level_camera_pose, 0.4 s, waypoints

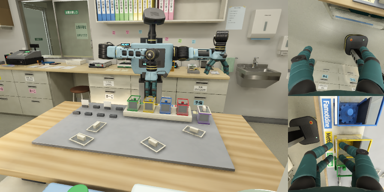R 42 310 905, -1 100 -4, -18 -4 -98, 13, tips 18 -15 131, 19 15 132, -19 15 131, -19 -15 131. L 477 217 1077, 0 100 0, -100 0 1, 112, tips 19 66 131, 19 -66 131, -19 -66 131, -19 66 131. Base. Camera 1281, 0 34 94, 100 0 0
R510578476499600496482496402013t500500500i500500500m500500500r500500500 L619554519500600500400500501112t500500500i500500500m500500500r500500500 B500500500

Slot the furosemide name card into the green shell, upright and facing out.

R473574480500600499482499402015m500501500r500498500
